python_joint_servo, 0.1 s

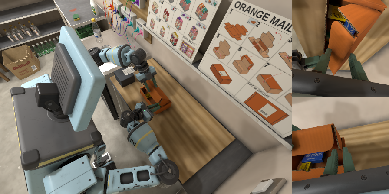R joints 107 32 -88 130 5 -99 87, 548 -92 983, 96 1 -29, 1 -100 3, 13. L joints 123 24 -75 83 99 -77 147, 586 14 1026, 12 -50 -86, 99 -1 14, 42. Torso joints 366. Base. Camera 262 -414 1713, 30 47 -83, 83 -55 -1
right.servo_j([1.862, 0.551, -1.528, 2.275, 0.084, -1.720, 1.518])
right.gripper.move(0.013)
left.servo_j([2.141, 0.411, -1.310, 1.451, 1.730, -1.336, 2.572])
left.gripper.move(0.042)
torso.move(0.366)
base.move(0.000, 0.000, 0.000)

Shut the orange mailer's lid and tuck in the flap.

right.servo_j([1.880, 0.551, -1.526, 2.391, 0.107, -1.836, 1.532])
right.gripper.move(0.016)
left.servo_j([2.139, 0.415, -1.313, 1.466, 1.719, -1.324, 2.578])
